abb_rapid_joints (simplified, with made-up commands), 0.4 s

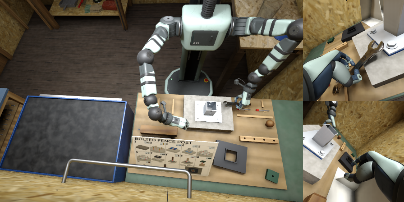R joints 106 24 46 53 -12 -57 -79, 637 -92 192, 6 33 -94, 15 93 34, 15, tips 13 20 105, 13 59 106, 6 37 62, -8 34 56. L joints 139 31 -6 130 -9 26 -14, 444 237 71, 2 -36 -93, -98 -19 5, 6, tips 15 -25 91, 15 -51 92, 6 -37 54, -9 -34 49. Torso joints 707. Base. Camera 889 -161 1136, -38 -12 -92, -10 99 -9
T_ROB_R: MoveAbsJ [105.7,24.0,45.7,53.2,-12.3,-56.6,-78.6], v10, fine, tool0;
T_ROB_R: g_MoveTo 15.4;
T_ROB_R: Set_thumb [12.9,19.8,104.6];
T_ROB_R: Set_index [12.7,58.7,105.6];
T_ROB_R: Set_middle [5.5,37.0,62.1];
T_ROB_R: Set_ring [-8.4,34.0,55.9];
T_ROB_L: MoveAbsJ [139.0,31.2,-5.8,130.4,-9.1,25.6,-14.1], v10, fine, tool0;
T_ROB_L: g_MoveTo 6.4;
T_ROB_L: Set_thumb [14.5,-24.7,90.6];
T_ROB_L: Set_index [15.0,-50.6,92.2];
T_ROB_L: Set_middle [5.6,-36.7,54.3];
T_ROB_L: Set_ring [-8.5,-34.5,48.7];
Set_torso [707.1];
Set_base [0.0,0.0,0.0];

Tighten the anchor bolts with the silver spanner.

T_ROB_R: MoveAbsJ [105.7,24.1,45.6,53.4,-12.3,-56.5,-78.6], v10, fine, tool0;
T_ROB_R: Set_thumb [12.8,19.9,104.6];
T_ROB_R: Set_index [12.6,59.3,105.5];
T_ROB_R: Set_middle [5.5,37.0,62.3];
T_ROB_R: Set_ring [-8.4,34.2,55.6];
T_ROB_L: MoveAbsJ [142.2,28.8,-5.8,132.3,-6.7,25.4,-11.2], v40, fine, tool0;
T_ROB_L: g_MoveTo 0.0;
T_ROB_L: Set_thumb [14.6,-30.5,87.4];
T_ROB_L: Set_index [16.8,-43.0,88.5];
T_ROB_L: Set_middle [5.6,-37.7,52.5];
T_ROB_L: Set_ring [-8.5,-35.1,47.1];
Set_base [-0.1,0.0,0.0];
